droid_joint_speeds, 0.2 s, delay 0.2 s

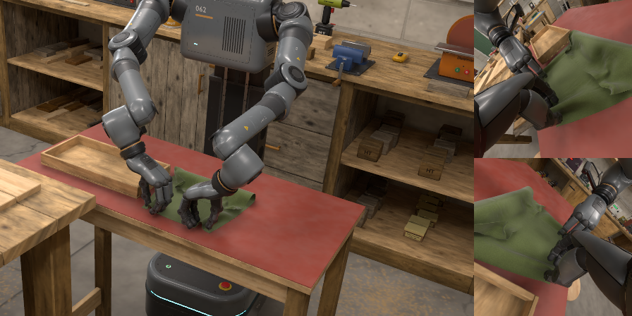R joints 68 9 -58 43 90 -57 -52, 651 85 17, 1 0 -100, 10 100 0, 19, tips 16 27 124, 25 64 124, 6 61 125, -14 60 121. L joints 60 29 -37 33 91 -85 -91, 662 221 16, 0 0 -100, 9 100 0, 20, tips 17 -26 124, 25 -64 124, 6 -62 125, -14 -61 121. Torso joints 685. Base. Camera 1792 703 803, -84 -30 -44, -38 92 10

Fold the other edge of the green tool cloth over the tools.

[0.03, -0.07, 0.01, -0.11, 0.01, 0.00, -0.04, 0.94, 0.001, 0.012, 0.002, -0.001, -0.012, 0.000, 0.000, -0.015, 0.000, 0.001, -0.015, 0.000, 0.03, -0.03, 0.00, -0.06, 0.00, 0.00, -0.02, 0.94, -0.001, -0.020, 0.002, -0.001, 0.012, 0.000, 0.000, 0.015, 0.000, 0.001, 0.015, 0.000, 0.000, 0.000, 0.000, 0.00]
